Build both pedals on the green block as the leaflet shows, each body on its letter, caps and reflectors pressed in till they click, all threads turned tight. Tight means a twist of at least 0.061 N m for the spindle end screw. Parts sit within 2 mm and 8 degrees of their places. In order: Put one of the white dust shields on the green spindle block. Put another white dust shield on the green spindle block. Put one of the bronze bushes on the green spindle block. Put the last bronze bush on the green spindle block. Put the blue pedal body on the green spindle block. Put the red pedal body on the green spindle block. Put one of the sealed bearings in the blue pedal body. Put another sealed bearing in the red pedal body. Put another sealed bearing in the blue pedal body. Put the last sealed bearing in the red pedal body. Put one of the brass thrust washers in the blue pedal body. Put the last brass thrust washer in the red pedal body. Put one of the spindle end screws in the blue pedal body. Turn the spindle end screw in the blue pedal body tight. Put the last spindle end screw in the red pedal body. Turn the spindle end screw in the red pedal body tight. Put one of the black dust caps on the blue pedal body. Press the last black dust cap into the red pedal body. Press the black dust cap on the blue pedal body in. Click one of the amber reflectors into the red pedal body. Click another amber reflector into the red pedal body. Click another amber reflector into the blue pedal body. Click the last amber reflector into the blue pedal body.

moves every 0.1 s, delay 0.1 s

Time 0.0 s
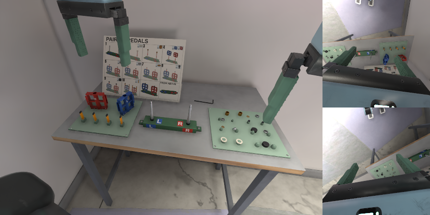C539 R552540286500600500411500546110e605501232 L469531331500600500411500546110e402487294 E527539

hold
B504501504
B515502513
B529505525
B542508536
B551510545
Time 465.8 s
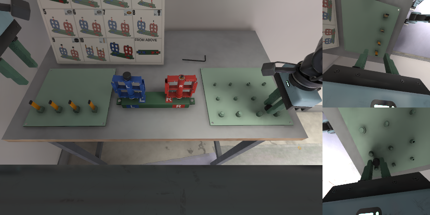C560 R581603310500600501504499600021e637532258 L419571315499600500500500400045e365529262 E500560

R460477509500486500500e477481531
R458477510500486500500e477484530
R458477509500486500500e473485530
R458477510500486500500
R458478509500486500500
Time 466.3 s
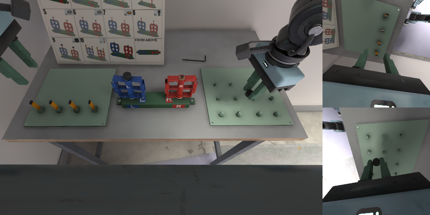C560 R560590315500600500480500598021e625523274 L419571315499600500500500400045e365529263 E500560

R458477509500485501500
R458477510500485501500
R458478510500486500500
R457480510501486500500e462486520
R458481509501486500500e463487517
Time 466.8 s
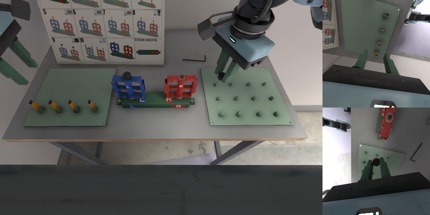C560 R537578320500600499454500589021e607516288 L419571315499600500500500400045e365529262 E500560

R461484508500487500500e464491515
R467489506500490501500
R477496504500493501500
R487502501500496500500
R494504499
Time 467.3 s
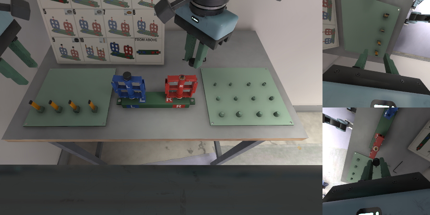C560 R518571324500600500437500577021e590512295 L419571315499600500500500400045e365529262 E500560

R498504499
R499503499
hold
hold
hold
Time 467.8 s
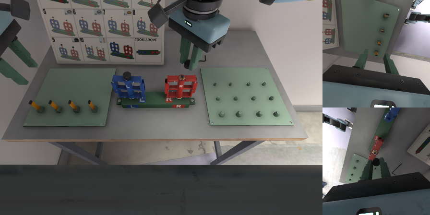C560 R516572324500600500436500577021e589513296 L419571315499600500500500400045e365529262 E500560

hold
R500500500
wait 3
R499501500
R499502499
R498503498
R498504498
R498504498
R498504498
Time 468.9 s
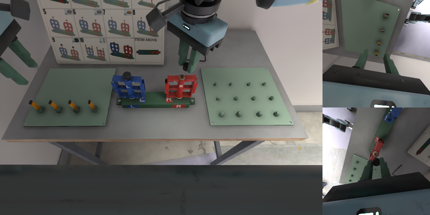C560 R516574323500600500436500577021e588513296 L419571315499600500500500400045e365529262 E500560

R498504498
R498505498
R497505498
R497504498
R498504498
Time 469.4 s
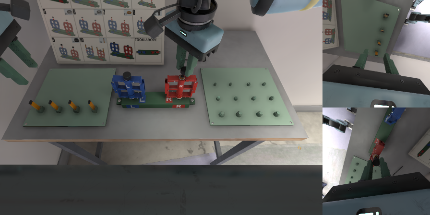C560 R514576322500600500436500577021e587514296 L419571315499600500500500400045e365529262 E500560

R498504498
R498504498
R498504499
R499505500
R500505500
